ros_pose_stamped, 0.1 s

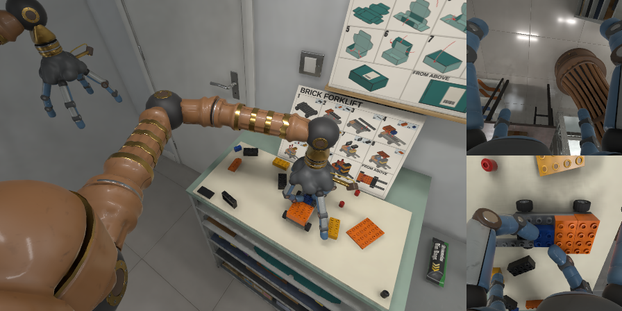R 295 -751 70, -2 0 -100, 14 99 0, 27, tips 0 -25 163, 132 0 168, 0 22 161, -131 0 169. L 745 -120 334, 0 0 -100, 0 -100 0, 195, tips 0 110 179, 110 0 179, 0 -110 179, -110 0 179. Base. Camera -73 -448 748, 69 -14 -71, -29 -95 -9
right_pose: {position: {x: 0.2949, y: -0.7515, z: 0.0698}, orientation: {x: -0.072, y: -0.997, z: 0.001, w: 0.008}}
right_gripper: {position: 0.0270}
right_thumb: {thumb_x: 0.0000, thumb_y: -0.0245, thumb_z: 0.1630}
right_index: {index_x: 0.1319, index_y: 0.0000, index_z: 0.1681}
right_middle: {middle_x: -0.0002, middle_y: 0.0221, middle_z: 0.1614}
right_ring: {ring_x: -0.1314, ring_y: 0.0000, ring_z: 0.1686}
left_pose: {position: {x: 0.7454, y: -0.1205, z: 0.3343}, orientation: {x: -1.000, y: 0.000, z: 0.001, w: 0.002}}
left_gripper: {position: 0.1954}
left_thumb: {thumb_x: 0.0000, thumb_y: 0.1098, thumb_z: 0.1788}
left_index: {index_x: 0.1098, index_y: 0.0000, index_z: 0.1788}
left_middle: {middle_x: 0.0000, middle_y: -0.1098, middle_z: 0.1788}
left_ring: {ring_x: -0.1099, ring_y: 0.0000, ring_z: 0.1788}
base: {forward: 0.0000, left: 0.0000, turn_left: 0.000}

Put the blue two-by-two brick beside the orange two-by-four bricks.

right_pose: {position: {x: 0.2949, y: -0.7505, z: 0.0716}, orientation: {x: -0.072, y: -0.997, z: 0.002, w: 0.008}}
right_gripper: {position: 0.0296}
right_thumb: {thumb_x: 0.0000, thumb_y: -0.0257, thumb_z: 0.1630}
right_index: {index_x: 0.1369, index_y: 0.0000, index_z: 0.1651}
right_middle: {middle_x: -0.0002, middle_y: 0.0240, middle_z: 0.1624}
right_ring: {ring_x: -0.1364, ring_y: 0.0000, ring_z: 0.1646}
left_pose: {position: {x: 0.7451, y: -0.1196, z: 0.3348}, orientation: {x: -1.000, y: 0.000, z: 0.001, w: 0.001}}
base: {forward: 0.0000, left: -0.0001, turn_left: 0.000}
